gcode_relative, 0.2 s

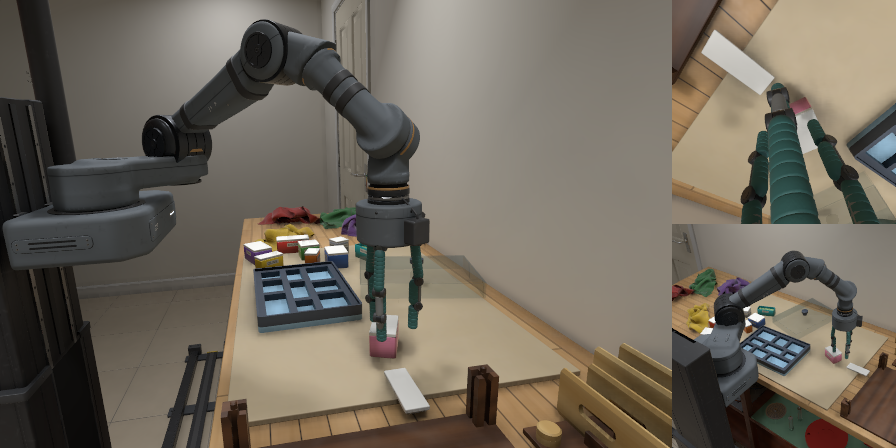R 540 -199 87, 0 -1 -100, -99 10 0, 61. Base. Camera 355 -786 396, 17 96 -23, 98 -18 -3

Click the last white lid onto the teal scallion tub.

G91 G1 X-2.2 Y-26.4 Z-2.5 A0.1 B0.0 C-8.3 S57.9
